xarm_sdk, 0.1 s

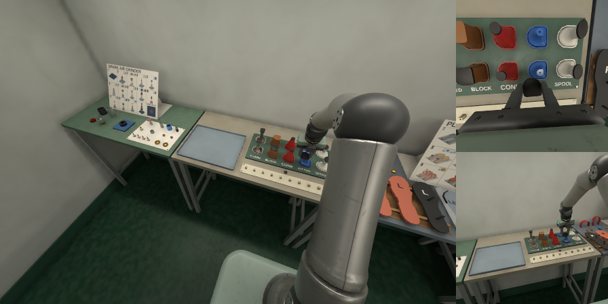R 627 -10 96, 14 -8 -99, 4 -100 9, 38. Base. Camera 7 176 706, 63 22 -75, 33 -94 0
arm.set_servo_cartesian([627.4, -10.3, 95.6, 174.8, -7.9, 3.2])
arm.set_gripper_position(294)
base.move(0.0, 0.0, 0.0)

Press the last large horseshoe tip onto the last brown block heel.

arm.set_servo_cartesian([650.4, 18.7, 113.8, 175.0, -5.4, 18.2])
arm.set_gripper_position(217)
base.move(0.0, -0.2, 0.0)
